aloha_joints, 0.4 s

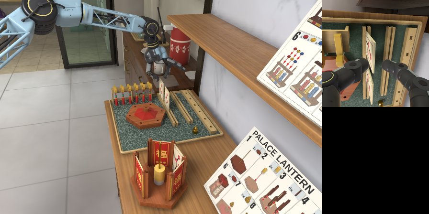R joints -23 64 -49 58 42 60 10, 997 0 947, 22 -12 -97, 85 -45 25, 22, tips 0 -24 176, 30 123 158, 0 22 178, -30 124 157. Torso joints 477. Base. Camera 174 -806 1533, 59 57 -57, 71 -70 3
[-0.404, 1.120, -0.863, 1.015, 0.737, 1.047, 0.180, 0.14, 0.000, -0.024, 0.176, 0.030, 0.123, 0.158, 0.000, 0.022, 0.178, -0.030, 0.124, 0.157, 0.477, 0.000, 0.000, 0.000]

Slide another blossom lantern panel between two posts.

[-0.391, 1.129, -0.852, 1.001, 0.742, 1.052, 0.177, 0.14, 0.000, -0.024, 0.176, 0.030, 0.125, 0.157, 0.000, 0.023, 0.178, -0.030, 0.124, 0.157, 0.477, 0.000, 0.000, 0.000]
